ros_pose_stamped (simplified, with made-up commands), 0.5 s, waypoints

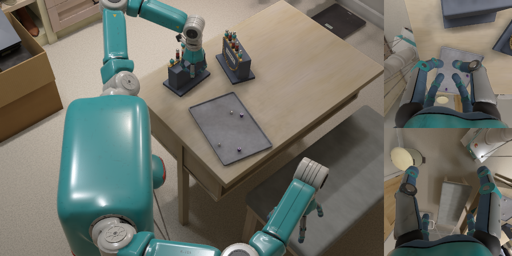R 527 -178 302, 0 0 -100, 0 100 0, 126, tips 0 -73 123, 72 0 123, 0 72 123, -72 0 123. L 298 512 202, 0 0 -100, 18 98 0, 27, tips 0 20 123, 20 0 123, 0 -20 123, -20 0 123. Base. Camera 173 -791 1514, 6 61 -79, 100 -8 1
right_pose: {position: {x: 0.5274, y: -0.1778, z: 0.3016}, orientation: {x: 0.000, y: -1.000, z: 0.000, w: 0.001}}
right_gripper: {position: 0.1261}
right_thumb: {thumb_x: 0.0000, thumb_y: -0.0726, thumb_z: 0.1232}
right_index: {index_x: 0.0724, index_y: 0.0000, index_z: 0.1233}
right_middle: {middle_x: 0.0000, middle_y: 0.0724, middle_z: 0.1233}
right_ring: {ring_x: -0.0724, ring_y: 0.0000, ring_z: 0.1233}
left_pose: {position: {x: 0.2979, y: 0.5124, z: 0.2024}, orientation: {x: -0.092, y: -0.996, z: -0.001, w: 0.000}}
left_gripper: {position: 0.0268}
left_thumb: {thumb_x: 0.0000, thumb_y: 0.0202, thumb_z: 0.1230}
left_index: {index_x: 0.0204, index_y: 0.0000, index_z: 0.1234}
left_middle: {middle_x: 0.0000, middle_y: -0.0200, middle_z: 0.1231}
left_ring: {ring_x: -0.0205, ring_y: 0.0000, ring_z: 0.1234}
base: {forward: 0.0000, left: 0.0000, turn_left: 0.000}

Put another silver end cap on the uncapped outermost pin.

right_pose: {position: {x: 0.5277, y: -0.1779, z: 0.3015}, orientation: {x: 0.000, y: -1.000, z: 0.000, w: 0.001}}
right_thumb: {thumb_x: 0.0000, thumb_y: -0.0725, thumb_z: 0.1232}
right_middle: {middle_x: 0.0000, middle_y: 0.0723, middle_z: 0.1233}
right_ring: {ring_x: -0.0723, ring_y: 0.0000, ring_z: 0.1233}
left_pose: {position: {x: 0.3615, y: 0.3464, z: 0.1265}, orientation: {x: -0.162, y: -0.987, z: 0.004, w: -0.001}}
left_gripper: {position: 0.0265}
left_thumb: {thumb_x: 0.0000, thumb_y: 0.0200, thumb_z: 0.1230}
left_index: {index_x: 0.0209, index_y: 0.0000, index_z: 0.1234}
left_middle: {middle_x: 0.0000, middle_y: -0.0201, middle_z: 0.1230}
left_ring: {ring_x: -0.0210, ring_y: 0.0000, ring_z: 0.1235}
base: {forward: 0.0001, left: 0.0000, turn_left: 0.000}
